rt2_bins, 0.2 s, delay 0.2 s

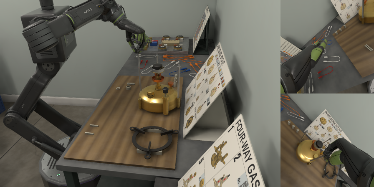R 470 -303 289, 4 -10 -99, 100 -3 5, 0, tips 15 41 123, 23 54 125, 6 54 124, -10 42 56, -22 42 51. L 440 140 185, -4 1 -100, -98 20 4, 30, tips 55 -104 74, 27 -144 97, 5 -153 102, -18 -145 97, -40 -123 85. Base. Camera 492 -1297 601, -2 89 -46, 100 -1 -5

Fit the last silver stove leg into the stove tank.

0 128 124 121 127 128 128 255 128 128 128 128 128 128 128 128 128 128 128 128 128 128 128 128 128 128 128 128 128 176 128 128 128 128 128 128 128 128 128 128 128 128 128 128 128 128 128 128
